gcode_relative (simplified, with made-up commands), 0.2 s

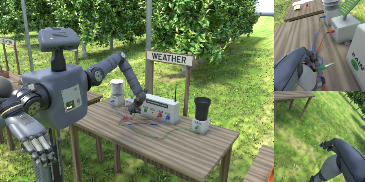R 375 -436 399, 0 0 -100, 100 0 0, 96, tips 15 -12 123, 21 106 124, 4 106 125, -13 107 122, -28 104 102. L 151 643 58, 10 40 -91, 100 -6 8, 3, tips 18 -34 106, 18 -58 108, 7 -45 64, -10 -42 57, -22 -41 52. Base. Camera 914 -845 807, -43 84 -32, 89 46 0

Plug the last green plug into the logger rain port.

T2 G91 G1 X8.7 Y18.7 Z-11.4 A0.1 B-0.3 C-4.1 S0.0
T2 M100 (thumb) -0.2 -2.4 -1.3
T2 M100 (index) 0.0 1.1 -0.6
T2 M100 (middle) 0.0 0.0 -0.9
